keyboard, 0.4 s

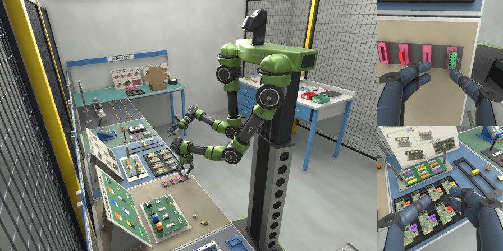R -173 793 1536, -82 57 -5, -5 0 100, 30, tips 0 -24 145, 12 23 146, -12 23 146. L -70 947 1267, -15 99 3, 91 13 40, 29, tips 0 24 146, 12 -22 147, -12 -22 147. Base. Camera 1866, -2 43 90, 100 5 0

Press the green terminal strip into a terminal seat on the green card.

L> d3 f3 w9 k1 q1 l3 x1
